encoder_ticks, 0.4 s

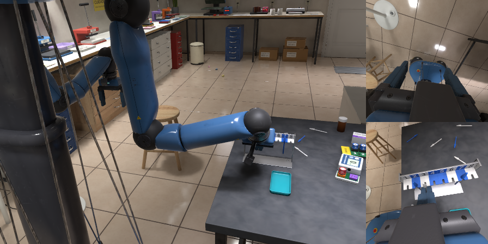R joints 89 -2 109 45 -98 -74, 240 -568 71, 70 -6 -71, -9 -100 0, 3. L joints -15 19 96 0 -115 15, 523 96 82, 0 0 -100, 0 -100 0, 94. Torso joints 671. Base. Camera -682 -539 581, 88 22 -42, 23 -97 -4
3064,2024,3290,2559,932,1206,3,1876,2268,3135,2048,740,2220,94,671,0,0,2048

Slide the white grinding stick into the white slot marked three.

3054,2025,3280,2562,946,1208,13,1876,2268,3136,2048,740,2220,94,671,0,0,2048
